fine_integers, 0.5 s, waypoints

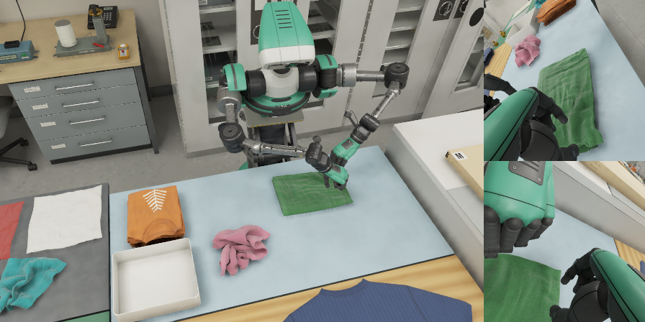R 561 114 893, -5 2 -100, 25 97 0, 20, tips 15 22 125, 15 71 126, 6 43 74, -10 40 66, -21 39 60. L 437 169 884, -4 -2 -100, -35 94 0, 20, tips 15 -22 124, 15 -71 125, 7 -43 74, -10 -40 66, -21 -39 59. Base. Camera 1510 -416 2077, -69 12 -71, 17 98 -1
56111,11421,89344,-3893,-30698,-165,2004,1470,2227,12451,1520,7135,12571,642,4326,7433,-975,4015,6561,-2147,3873,5975,43714,16923,88408,5532,-30490,183,1982,1464,-2237,12433,1496,-7103,12541,654,-4335,7447,-982,-4015,6597,-2142,-3943,5904,0,0,0

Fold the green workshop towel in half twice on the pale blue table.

51929,-1217,89998,-12422,-27662,49,2029,1478,2182,12453,1513,7168,12569,637,4316,7431,-979,4010,6524,-2081,3861,5948,43714,16174,88816,13531,-27203,137,1942,1472,-2191,12435,1459,-7048,12539,650,-4329,7450,-985,-4045,6579,-2122,-3944,5916,1,14,0
